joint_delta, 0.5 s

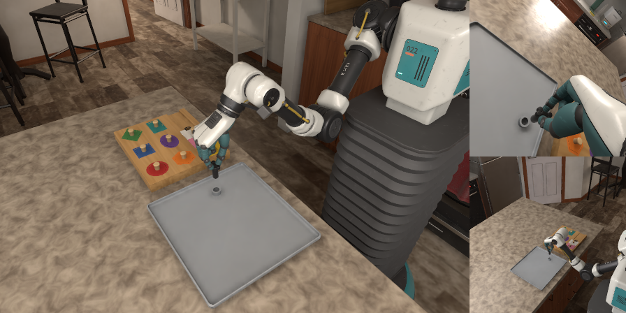R joints 43 -10 91 -12 -96 1, 604 -172 109, 0 0 -100, 100 -4 0, 0, tips 15 35 124, 16 55 125, 7 44 63, -10 41 57, -21 41 51. Torso joints 376. Base. Camera 936 372 662, -45 -62 -64, -80 60 -1

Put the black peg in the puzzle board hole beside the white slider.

R500527519526480500500t501510497i502490496m500500500r499503498l500500500 B500500500
